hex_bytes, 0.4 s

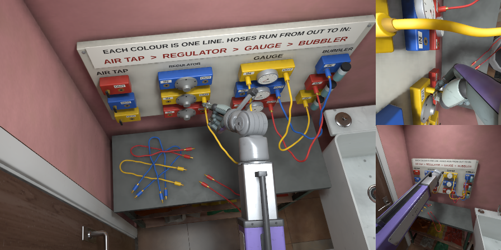R 59 936 471, -76 27 59, 35 94 1, 0, tips 13 43 121, 16 60 122, 7 33 71, -8 28 64, -17 30 56. Base. Camera 1277, 0 92 40, 100 0 0

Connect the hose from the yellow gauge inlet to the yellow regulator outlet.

7B782D796800800800FFF800800800800800800800800800800800800800800800800800800
